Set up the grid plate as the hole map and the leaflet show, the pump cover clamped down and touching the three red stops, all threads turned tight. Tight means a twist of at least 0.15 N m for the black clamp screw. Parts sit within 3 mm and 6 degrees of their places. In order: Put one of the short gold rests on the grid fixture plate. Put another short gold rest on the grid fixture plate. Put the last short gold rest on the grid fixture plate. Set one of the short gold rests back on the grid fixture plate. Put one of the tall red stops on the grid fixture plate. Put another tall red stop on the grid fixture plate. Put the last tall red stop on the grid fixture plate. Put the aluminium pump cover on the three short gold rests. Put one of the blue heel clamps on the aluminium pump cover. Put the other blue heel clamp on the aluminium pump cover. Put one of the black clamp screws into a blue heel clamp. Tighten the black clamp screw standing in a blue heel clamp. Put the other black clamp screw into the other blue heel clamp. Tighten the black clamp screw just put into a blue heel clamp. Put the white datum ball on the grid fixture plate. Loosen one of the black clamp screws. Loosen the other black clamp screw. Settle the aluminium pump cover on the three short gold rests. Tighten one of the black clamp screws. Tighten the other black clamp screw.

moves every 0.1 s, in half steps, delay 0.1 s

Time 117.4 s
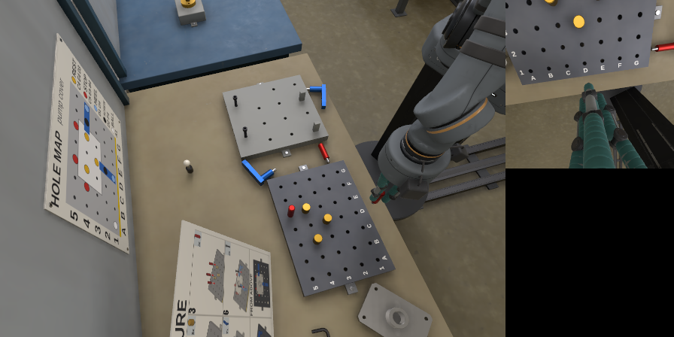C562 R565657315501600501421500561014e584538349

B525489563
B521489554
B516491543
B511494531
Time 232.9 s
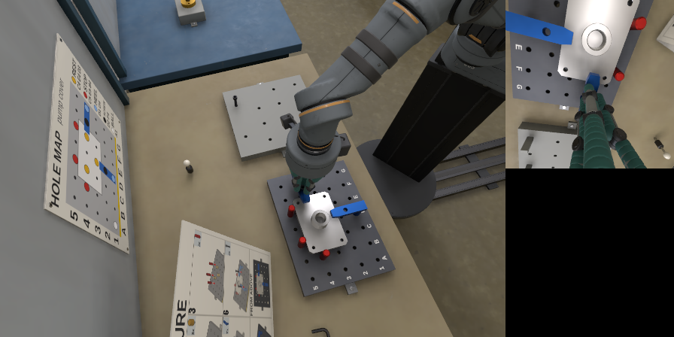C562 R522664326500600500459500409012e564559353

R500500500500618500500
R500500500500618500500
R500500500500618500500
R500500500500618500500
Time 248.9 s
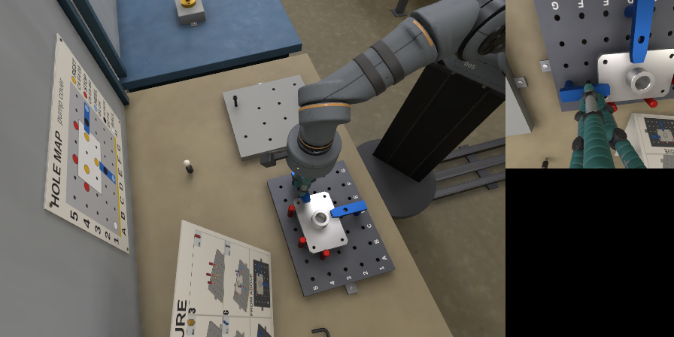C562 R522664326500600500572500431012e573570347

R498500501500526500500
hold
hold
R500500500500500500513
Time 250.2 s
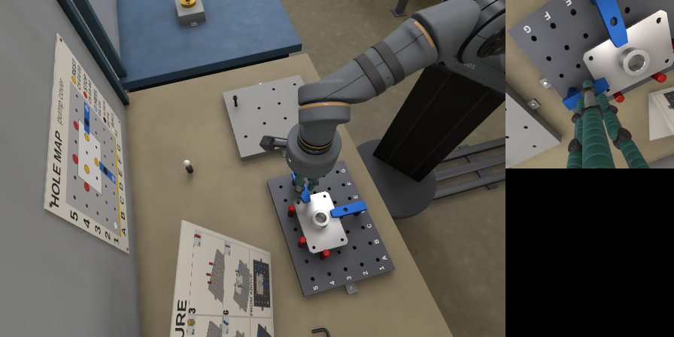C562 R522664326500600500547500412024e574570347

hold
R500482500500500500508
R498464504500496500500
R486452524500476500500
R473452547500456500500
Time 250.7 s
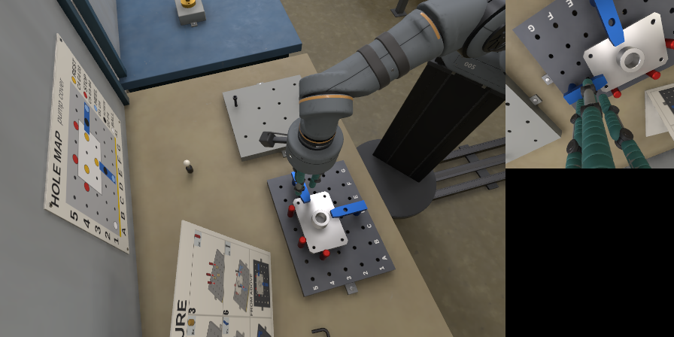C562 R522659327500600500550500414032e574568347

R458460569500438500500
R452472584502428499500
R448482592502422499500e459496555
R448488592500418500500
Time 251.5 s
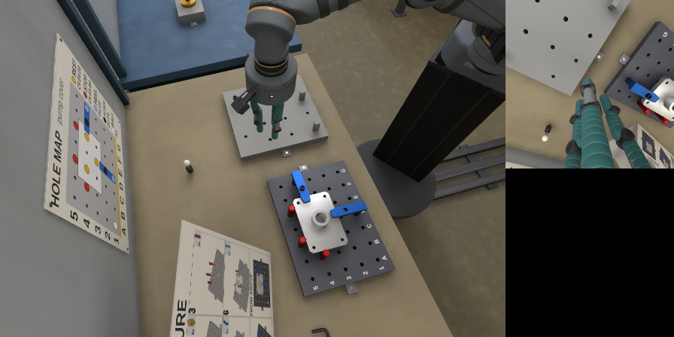C562 R501649362500600500600500507032e559563369

R447504591498414501500
R448506592498414501500
R448512592500416500500
R447516591500420500500
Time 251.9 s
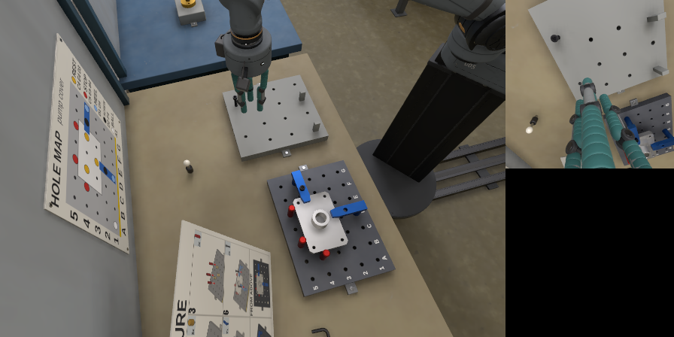C562 R490650382500600500576500565032e549566384

R450524585498426501500
R455530579500434503500
R468534556500454503500
R479534532498474501500
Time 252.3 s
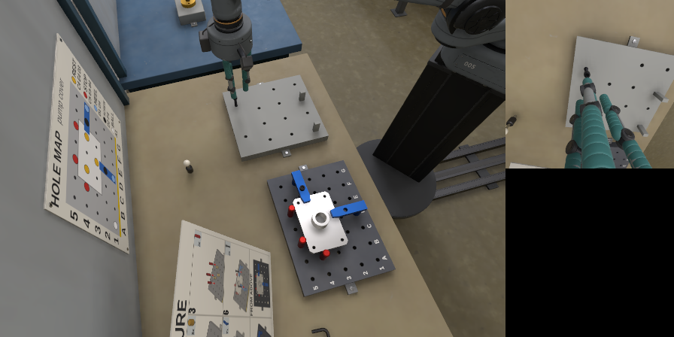C562 R480656400500600500533500594032e539577399

R489522511498488501500
hold
hold
hold
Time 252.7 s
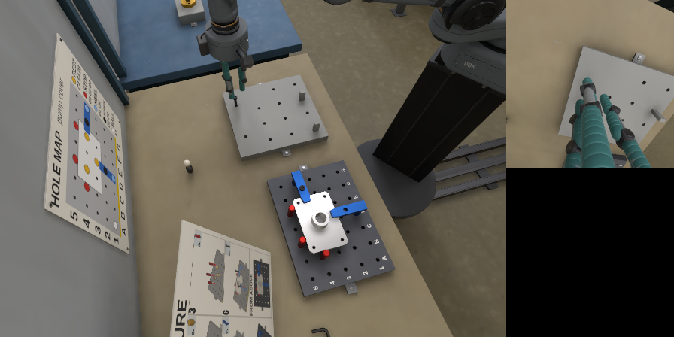C562 R478660402500600499525501597032e537583403

R499520498502502499500
R498538497
R499538498502500499500
R500526500
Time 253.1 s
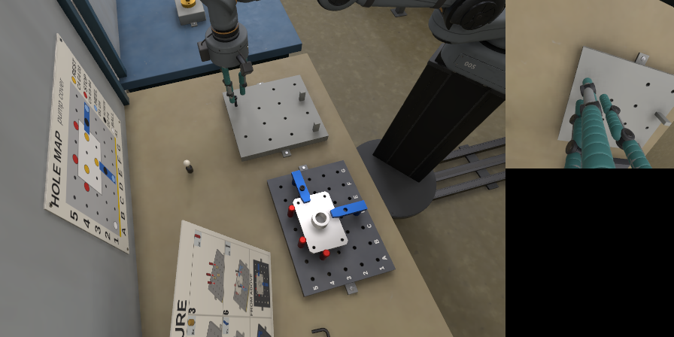C562 R478665402501600500526500597032e536586403

R500512500501500502500
hold
R499500498
hold
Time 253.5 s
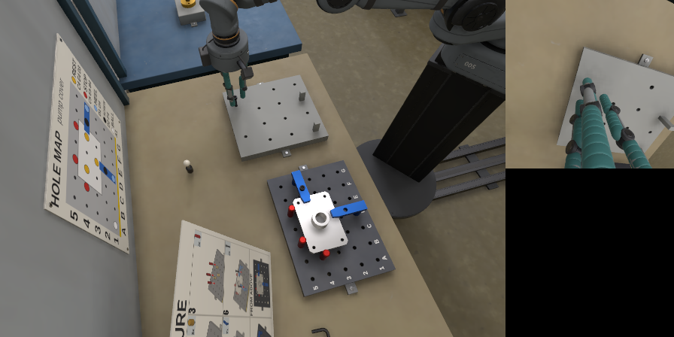C562 R478667402500600501526499597032e536587402

R498500501500500500468
hold
hold
R502500499
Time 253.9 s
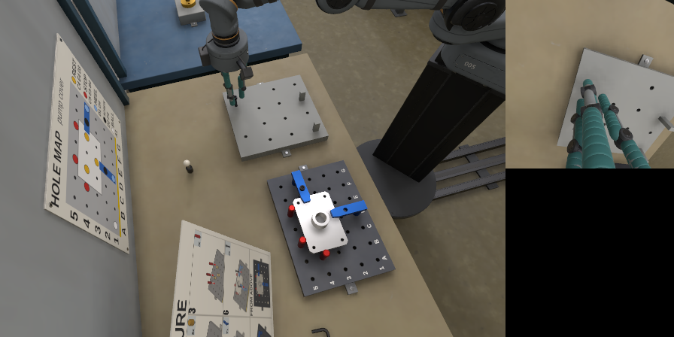C562 R478667402500600501526499597024e536587402

hold
hold
hold
hold
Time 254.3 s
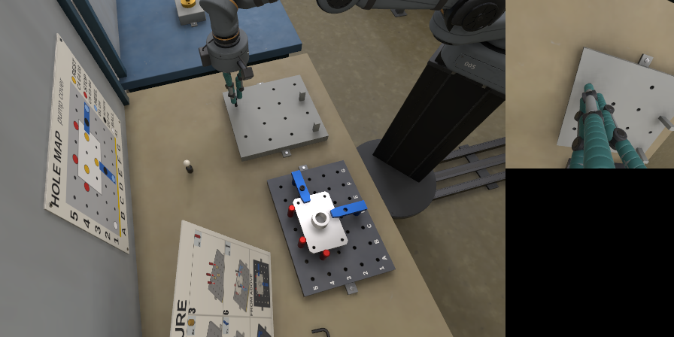C562 R478667402500600501526499597012e536587402

hold
hold
R500482500
R500464500
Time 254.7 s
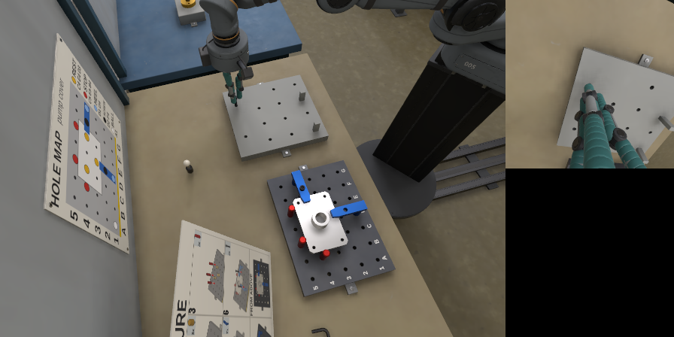C562 R478667402501600501526499597012e536587402

R503450500500496500500
R506448495500486500500
R520442477500462497500
R534440456502436499500
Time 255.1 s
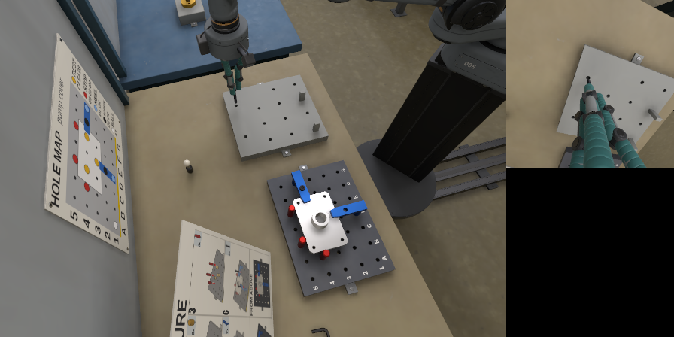C562 R478656401500600501518499598012e537581402

R549446433500420500500
R561456422502412499500
R564466419502406499500
R565476418500404497500
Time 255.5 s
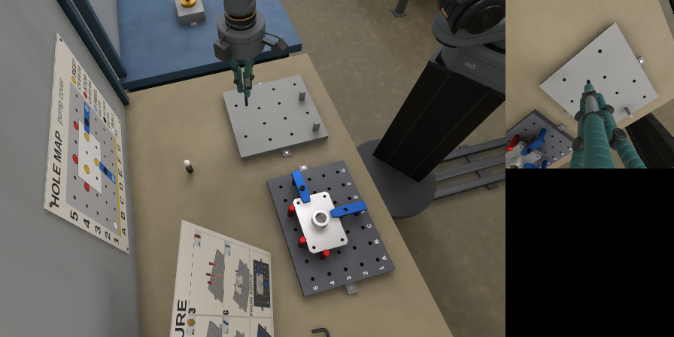C562 R489645387499600501458498591012e546562394

R565482418500402497500
R566484415500400497500
R566486415500398497500
R564488416500396497500
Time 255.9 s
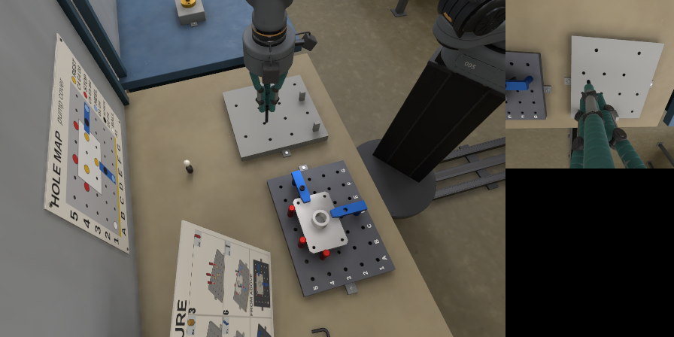C562 R503641369499600501408499538012e557550385

R564492416500396497500
R563494415500398500500
R563496415500398500500
R566496415499398498500
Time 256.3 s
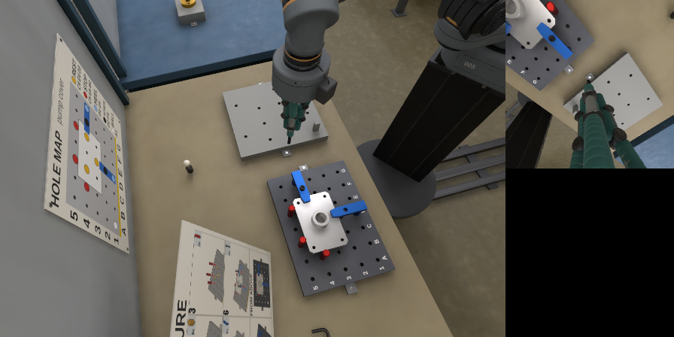C562 R517640351499600500407499462012e565545377

R566498415499400498500
R564500416500402500500
R564502416500404500500
R564506414500408500500
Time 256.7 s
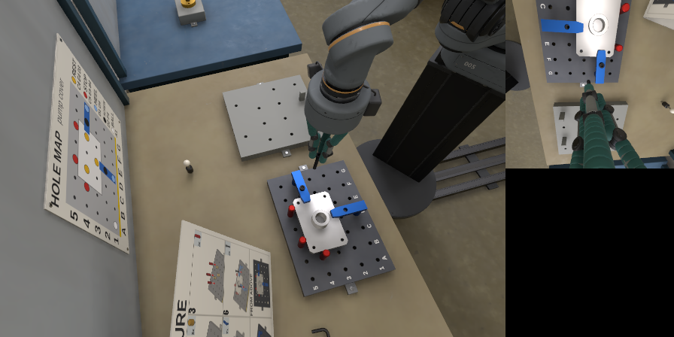C562 R531640332499600500458499409012e573543368

R562510418500414500500
R557512424500424500500
R544514443499446498500
R529516462499470498500
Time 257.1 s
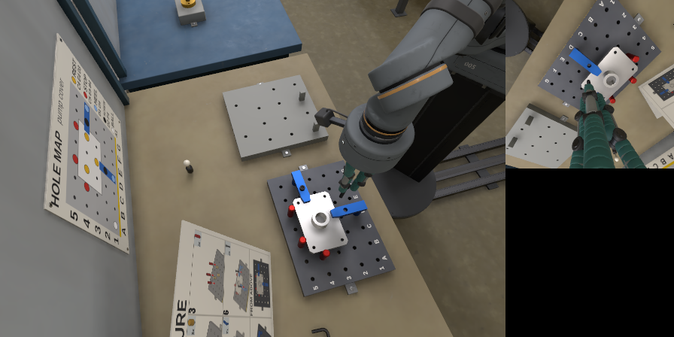C562 R544642315500600500517500401012e578544358

R514510482497488500500
R503504495
R498500501500500500500
R500500503
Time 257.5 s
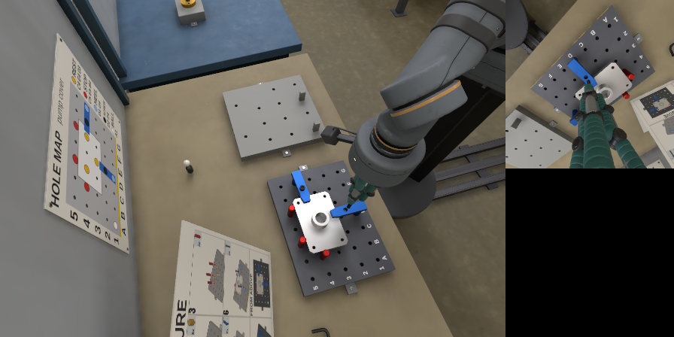C562 R546644312500600499526499403012e580545355

hold
R500502500
R501512502503500500500
R501522502504500499500
R500524500
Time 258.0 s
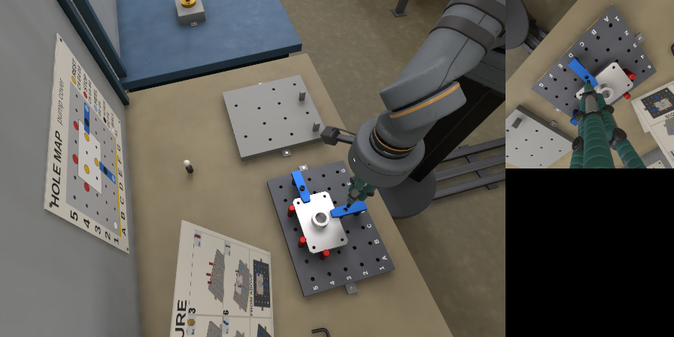C562 R546645312500600500526500403012e579546354

R500520500
R500516500
R501510502
R500510500
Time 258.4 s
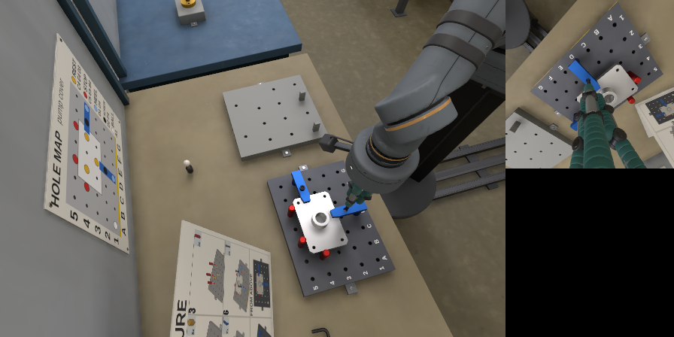C562 R547649312500600502526501403012e578548352

R498512501
R498514501
R500514500
hold
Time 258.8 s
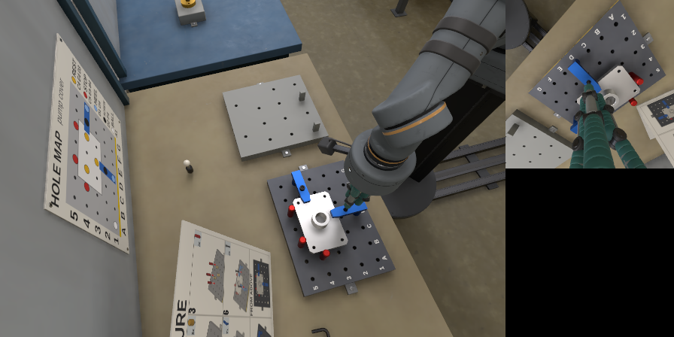C562 R546652312500600502526501403012e578549352

R500502500
hold
hold
R500514500
R502528499
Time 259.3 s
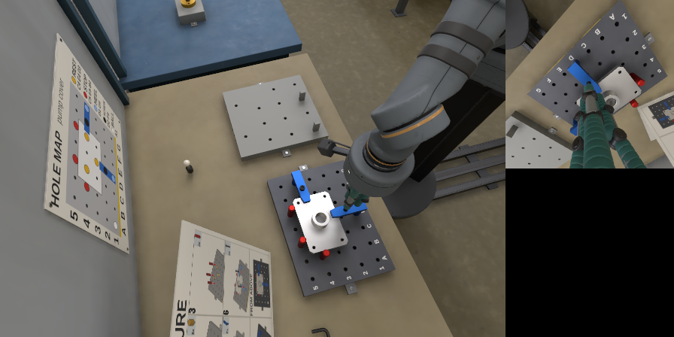C562 R546653312500600501526501403012e577549352

R502534499
R500532500
R500526500
R500518500
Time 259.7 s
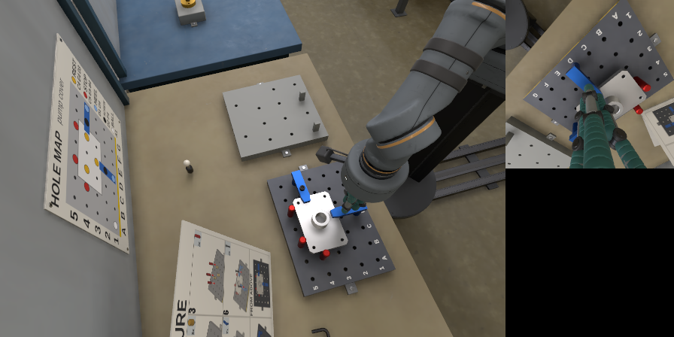C562 R547660312500600502526501403012e576552350

R500512500
R500508500
R500506500
hold
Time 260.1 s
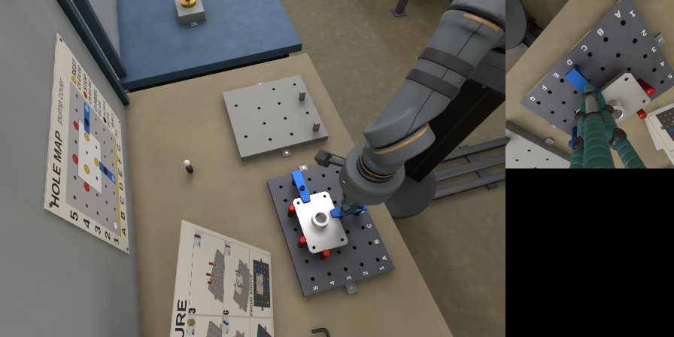C562 R546663312500600501526501403012e575553349

R500504500
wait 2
R500504500500550500500
R500504500500600500500
R502504499502618499500
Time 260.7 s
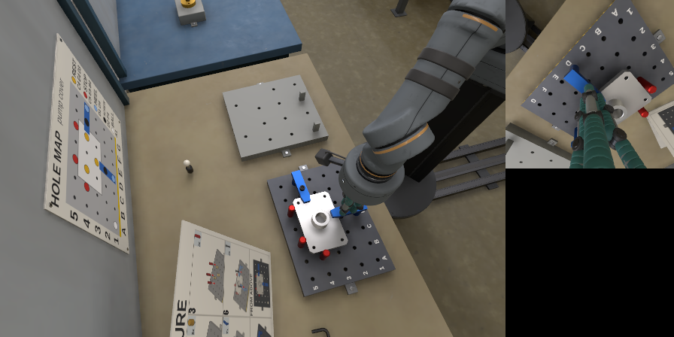C562 R546663312500600501512501401012e575553349

R502504499502618499500
R500504500500618500500
R500504500499620498500
R500504500499620498500
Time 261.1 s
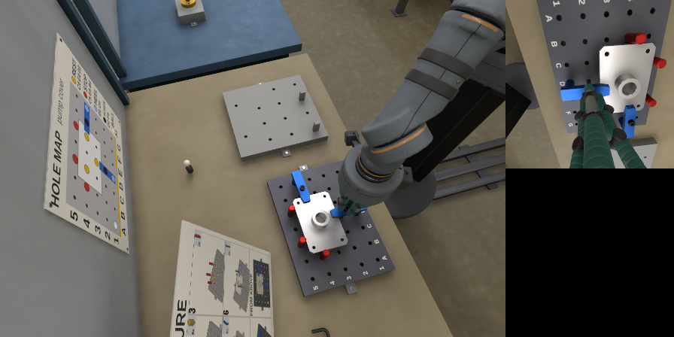C562 R547663312501600501432501427012e575553348

R500504500500620497500
R500504500500620497500
R500504500500620500500
R499504498500620500500
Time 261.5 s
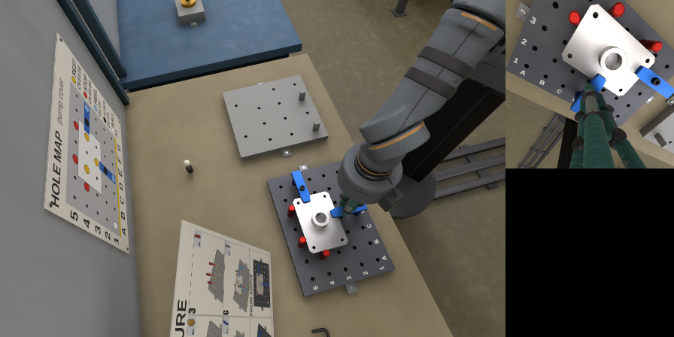C562 R547663312502600499400502507012e576552347

R499504498499620498500
R499504498499620498500
R500504500500620500500
R500504500500620500500
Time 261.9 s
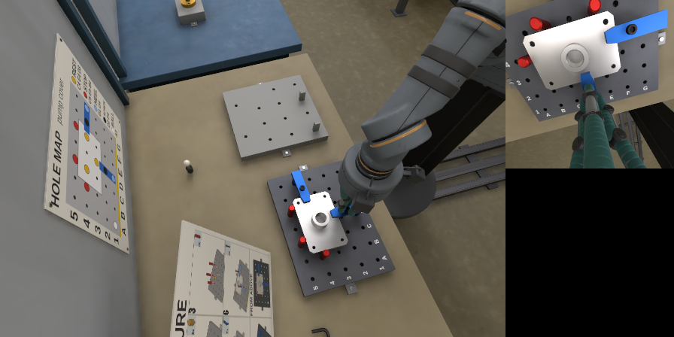C562 R547663312500600498442502582012e577551346

R500504500499620498500
R500504500499620498500
R500504500500620500500
R500504500500620500500
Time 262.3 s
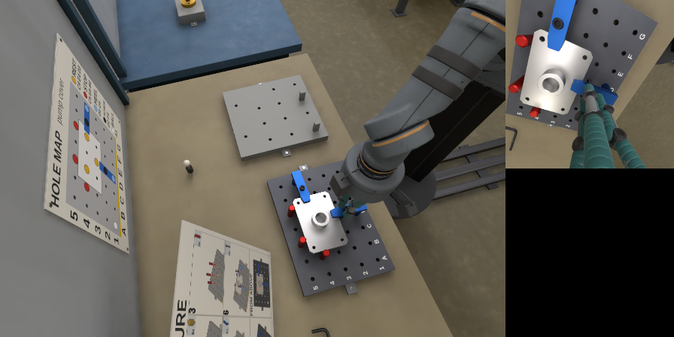C562 R547663312499600498527502596012e579550344

R500504500500620500500
R500504500500620500500
R500504500500620500500
R500504500500620500500
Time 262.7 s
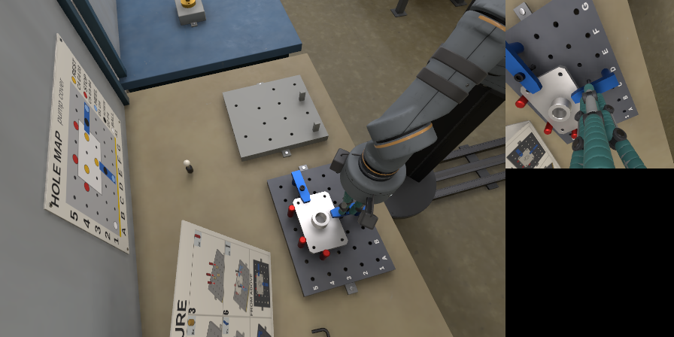C562 R547663312498600500592502540012e581551342

R500504500500620500500
R500504500499618498500
R500504500499610498500
R500504500500572500500
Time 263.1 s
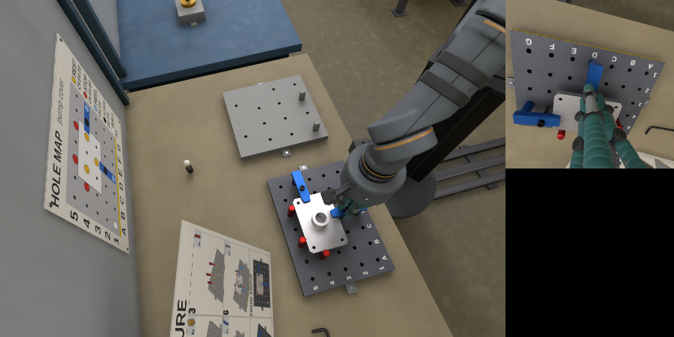C562 R547663312499600501589502455012e583552340

hold
hold
hold
R500502500502500499512
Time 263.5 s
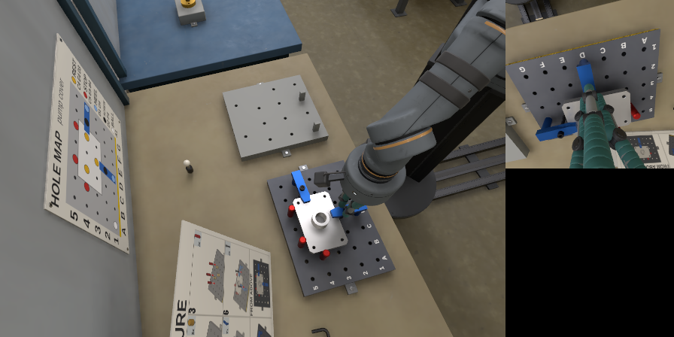C562 R547663312499600501571502429012e584553340

R500502500502492499500
R500500500500452500500
R500498500500408500500
R501496502500386500500
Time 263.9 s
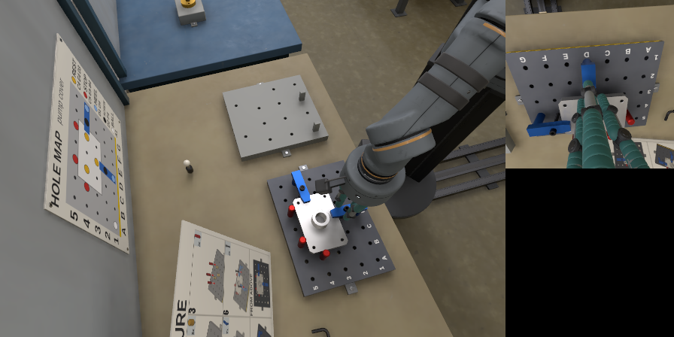C562 R547663312499600501586502449024e583553340

R500498500500382500500
R499500498500382500500
R500500500500382500500
R498500501500382500500
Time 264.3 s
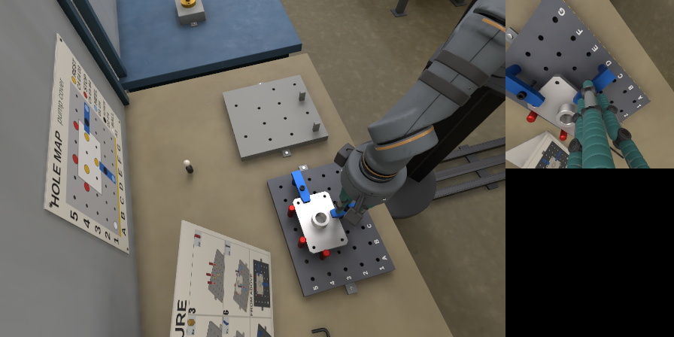C562 R547663312498600500594502533024e582551341

R500500500499382498500
R500500500499382498500
R500500500500380500500
R500500500500380500500
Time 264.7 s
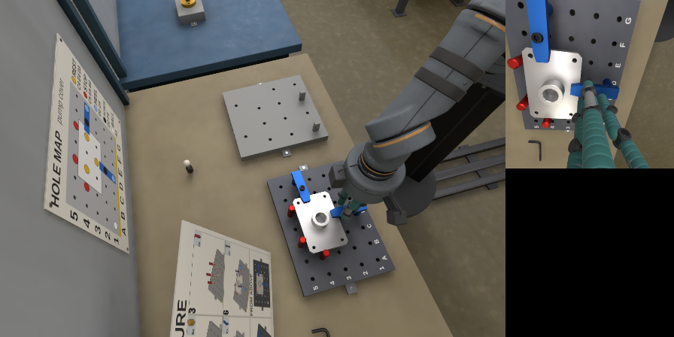C562 R547663312499600499534501594024e580550343

R500500500500382500500
R500500500500382500500
R500500500500382500500
R500500500500382500500
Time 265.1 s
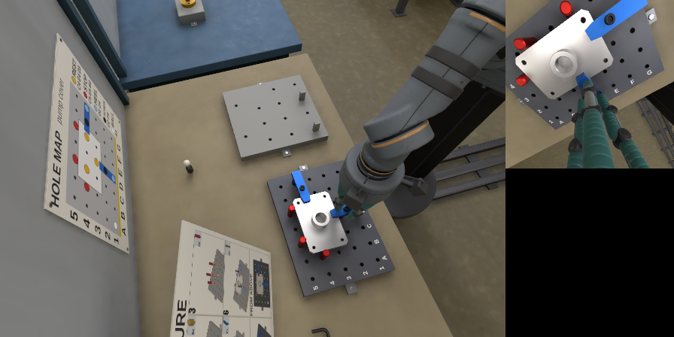C562 R547663312500600499448501585024e578550345

R500500500500382500500
R500500500500382500500
R500500500501382502500
R500500500501382502500
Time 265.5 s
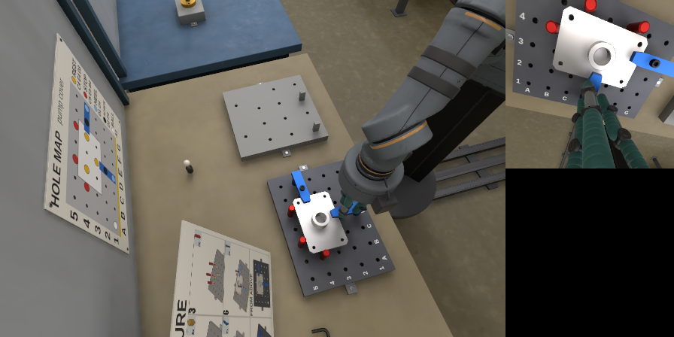C562 R547663312501600499401501514024e577551346

R500500500500382500500
R500500500500382500500
R500500500500380500500
R500500500500380500500
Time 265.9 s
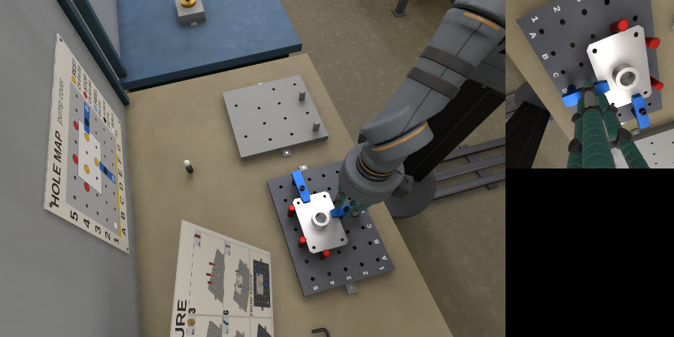C562 R547663312500600500426500432024e576552347

R500502500500382500500
R500502500500382500500
R500502500500390500500
R500502500500430500500
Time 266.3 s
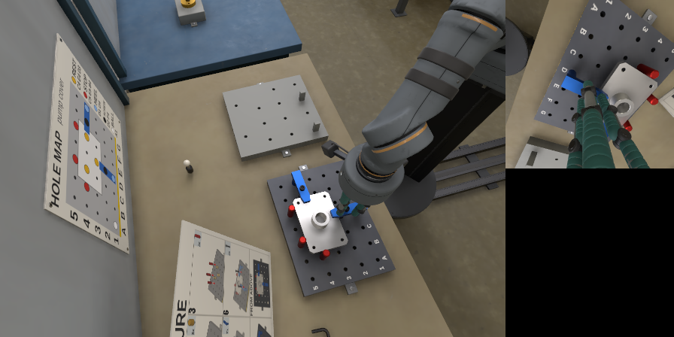C562 R547663312501600501505501400024e575553348

R500500500
hold
hold
R500500500500500500476
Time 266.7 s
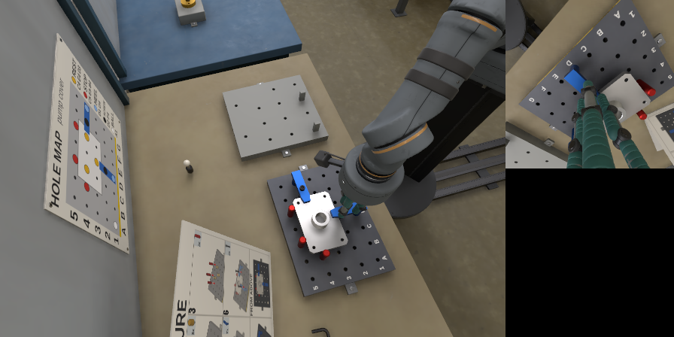C562 R547663312501600501526501403024e575553349

hold
hold
hold
hold
